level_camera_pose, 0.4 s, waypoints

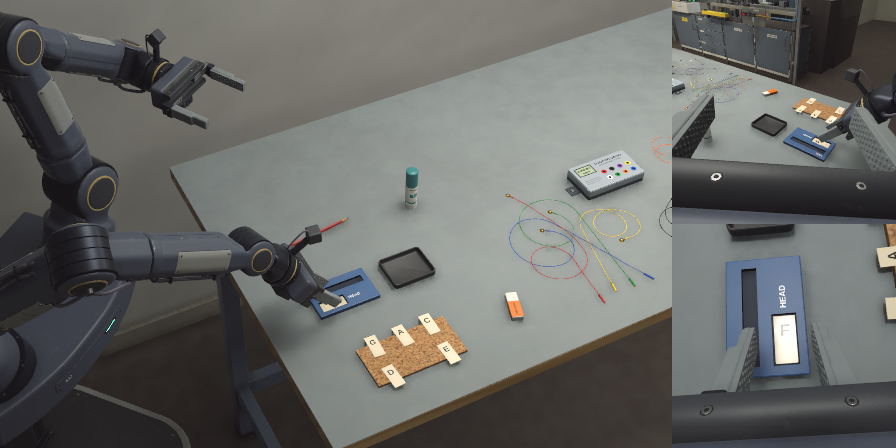R -34 1457 1322, 58 77 29, 45 0 -90, 43. L -228 1220 1577, 86 7 -50, -50 5 -86, 110. Camera 1506, -1 70 72, 100 1 0
R492864580558577529545500410043 L443805644586507450450505414110

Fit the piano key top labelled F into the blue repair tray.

R484850577557577529545500410060
